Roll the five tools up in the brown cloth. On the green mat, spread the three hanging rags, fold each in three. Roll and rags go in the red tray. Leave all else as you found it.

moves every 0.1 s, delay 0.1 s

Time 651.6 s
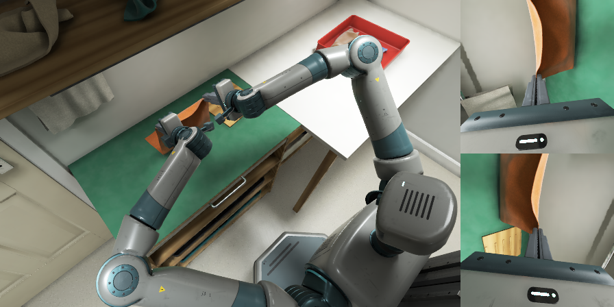C559 R480676423444555561462417540002e596620411 L443676388443554562537584460002e449649269

R518525482498500498500 L517526482498500498500
R518525481 L518526481498500498500
R518525481498501498500 L518525482498500498500
R518526481498500498500 L518525482498500498500
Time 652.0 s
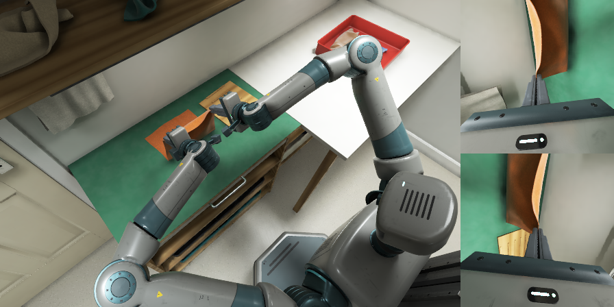C559 R486685417445557561461418542002e597621412 L448685382445557561539582458002e447652266

R518526482498500498500 L518526482
R518526482498500498500 L518525481498500499500
R518525482e495506502 L518525481498500499500e498507496
R518525481498500499500e494505501 L518525481497500498500
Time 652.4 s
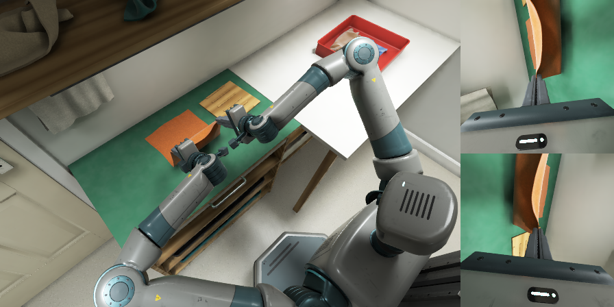C559 R492694410446560559460420544002e596623413 L454694376446559560540581457002e446656264

R518525481498500498500 L518526482
R518526481498500498500 L518525482498500498500
R518526482498500498500 L517526482498500498500
R518525482498500498500 L517525482498500498500
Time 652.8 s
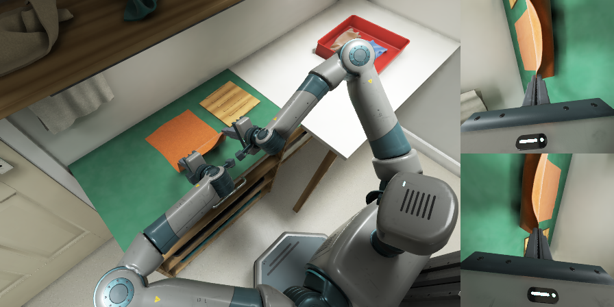C559 R498703404447561558458421545002e594625413 L460703370447561559541579455002e445659263

R517522483 L517523483498500498500
R515519484498500498500 L515519484498500499500
R513516486 L513515486498500499500
R512513488498501498500 L512513488498500498500
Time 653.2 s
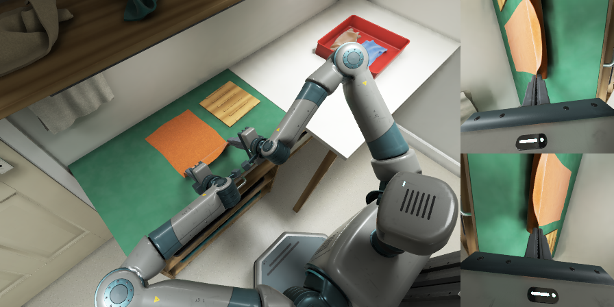C559 R503711398448564557457423546002e591628414 L465711364448563557543578454002e444662262

R511511489498501498500 L511511489498500498500
R511510490498500498500 L511510490498500498500
R511510490498500498500e497503499 L511510490498500498500
R511510490498500499500e497503499 L511510490498500498500
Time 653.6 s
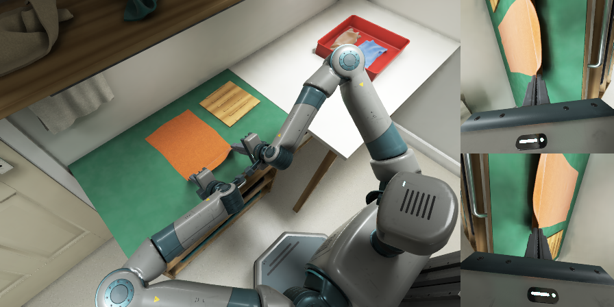C559 R507715395449566556455425548002e589629413 L468715360449565556544576452002e444664262

R511510490498500499500 L510510489497500499500
R510509490498500498500 L510509489498500499500
R509508491 L509508491498500499500
R507506493 L508506494
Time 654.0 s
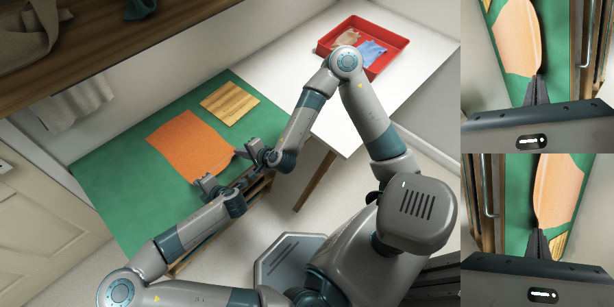C559 R510719391451568554454427550002e588630413 L472719356450568555546574450002e444666262

R505504495499500499500 L505503496499500499500
hold
hold
hold
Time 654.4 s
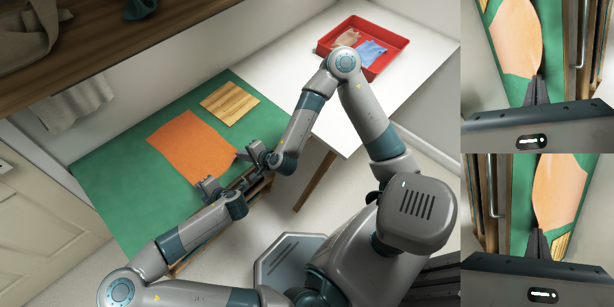C559 R511720390451569554453427550002e587631413 L473720355451569554546573450002e444666262

hold
R501499501499500500510 L501498501500500500510
R500498501499500500512 L500498501499500499512e501495500
R499498502498500499500 L499497502498500498500
R499498502496500498509 L499497502496500497509
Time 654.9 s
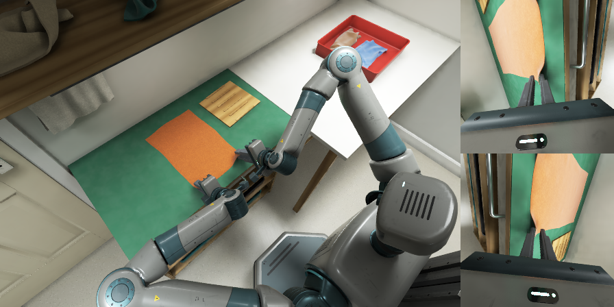C559 R511720390452569553453428551014e587631413 L473720355452569554547572449014e444666262

R501498500494500495500 L502498499494500495500
R504498497492500493504 L504498497492500493504
R507498493491500492500 L507498493490500492500
R509499490490500491504 L509498491490500491504
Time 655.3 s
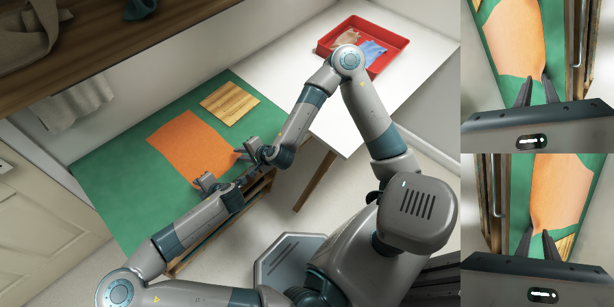C559 R511720390456576548449435556027e590630414 L473720355456576548551565444027e444663262

R511500489489500490500 L511499489489500490500
R511499489487500489505 L511499489488500489505
R510495491487500489500 L510495490487500489500
R507491493487500489505 L508491493487500488505
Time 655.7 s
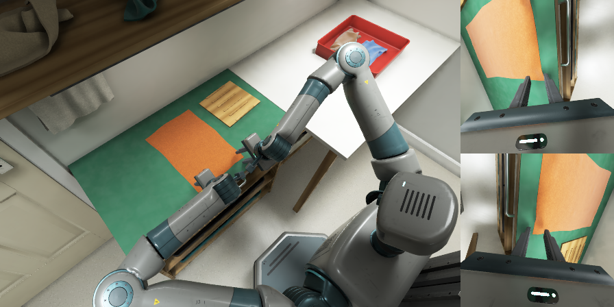C559 R514720386466587537442450564036e593630416 L476720352466586537558550436036e445660262

R504487496488500489500 L504487497488500489500
R501485499488500490505 L501484501488500490505
R497484502488500490500e502503503 L499484504489500490500
R495486504488500490500 L498486507489500490500
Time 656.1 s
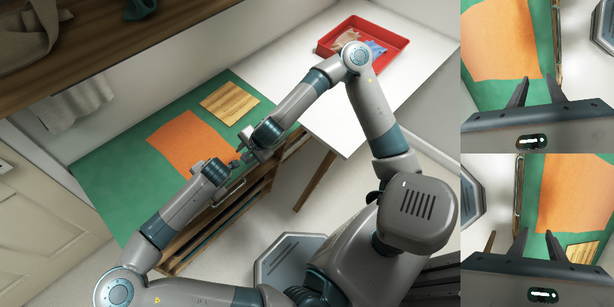C559 R515715385478595524436468570046e596630418 L477716351478595524564532430046e446656263

R492489506489500490500 L496489509489500490500
R490493506489500490505 L496492511489500490505
R488495507490500491500 L495494513489500490500
R488495507490500491500 L495495513490500491500e505498523
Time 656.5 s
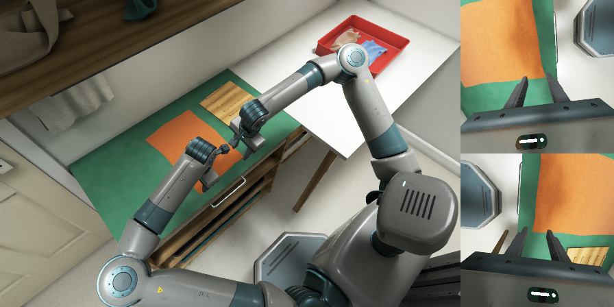C559 R512712387490599510433486573051e594632418 L475712354490599511567514427051e447654269

R491495506492500493500 L496495511492500493500
R493496505493500495500 L497496508494500495500
R497498502496500497500 L499497505496500497500
R499498501
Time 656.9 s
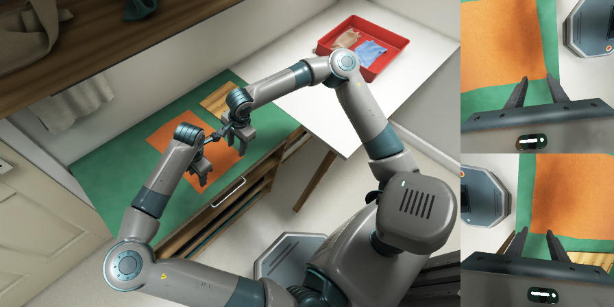C559 R509711389499600500433499574051e590637418 L474711358499600501567501426051e448654276

hold
R501499500
hold
hold
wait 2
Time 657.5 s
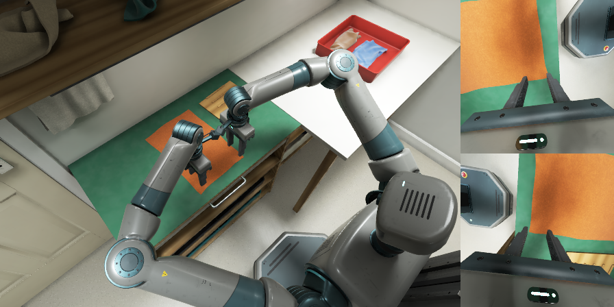C559 R508711389499600500433500574051e589638418 L473711358500600500567500426051e449654278

R501500501 L500499499
hold
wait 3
R502499499 L502499500
R503499499 L504499500 B502502500
